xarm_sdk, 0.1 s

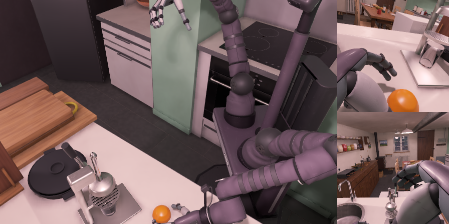R 427 -31 561, -14 76 -64, 80 46 38, 114, tips 15 -24 137, 21 109 141, 4 109 141, -13 110 136, -28 111 118. L 494 402 42, 55 -56 -62, -75 -66 -7, 79, tips 15 4 140, 23 -90 141, 6 -90 141, -9 -32 70, -22 -32 62. Camera 525 845 953, -6 -74 -68, -100 8 1
right.set_servo_cartesian([426.9, -30.9, 561.5, 149.4, -42.2, 141.5])
right.set_gripper_position(850)
right.move_thumb(15.1, -24.4, 137.4)
right.move_index(21.1, 109.2, 140.6)
right.move_middle(3.9, 109.5, 140.5)
right.move_ring(-12.6, 110.0, 135.9)
right.move_little(-28.1, 111.1, 118.2)
left.set_servo_cartesian([494.1, 402.1, 41.5, -173.6, -51.2, -53.8])
left.set_gripper_position(587)
left.move_thumb(15.4, 4.1, 140.2)
left.move_index(23.5, -89.9, 140.8)
left.move_middle(5.9, -89.8, 141.0)
left.move_ring(-8.6, -32.3, 69.5)
left.move_little(-22.4, -31.5, 61.8)

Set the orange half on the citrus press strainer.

right.set_servo_cartesian([427.4, -30.8, 561.3, 149.3, -42.2, 141.5])
left.set_servo_cartesian([502.4, 389.1, 20.9, -173.6, -51.0, -53.7])
left.set_gripper_position(559)
left.move_thumb(15.4, 3.6, 140.0)
left.move_index(23.5, -88.6, 140.8)
left.move_middle(5.9, -87.9, 140.4)
left.move_ring(-8.9, -32.3, 70.3)
left.move_little(-22.3, -31.8, 62.6)
